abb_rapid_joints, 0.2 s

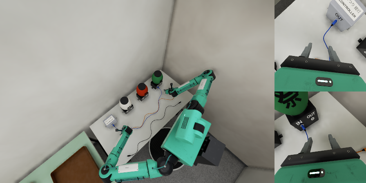R joints 37 87 -82 130 9 -68 -67, 409 -499 851, 53 -41 -74, -62 -79 0, 58. L joints 87 46 -118 118 44 -72 -70, 549 241 865, 43 18 -88, 38 -92 0, 58. Torso joints 678. Base. Camera 210 264 2202, 32 -34 -88, -81 -59 -7
T_ROB_R: MoveAbsJ [36.8,87.2,-82.2,130.1,8.7,-67.9,-67.1], vmax, fine, tool0;
T_ROB_R: g_MoveTo 58.1;
T_ROB_L: MoveAbsJ [86.9,45.7,-117.8,117.8,43.7,-71.9,-69.9], vmax, fine, tool0;
T_ROB_L: g_MoveTo 58.3;
Set_torso [678.3];
Set_base [0.0,0.0,0.0];

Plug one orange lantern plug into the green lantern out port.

T_ROB_R: MoveAbsJ [36.6,85.9,-81.6,130.2,12.3,-75.7,-61.3], vmax, fine, tool0;
T_ROB_L: MoveAbsJ [84.2,42.8,-116.1,116.5,44.7,-78.1,-60.1], vmax, fine, tool0;
Set_base [0.1,0.0,0.0];
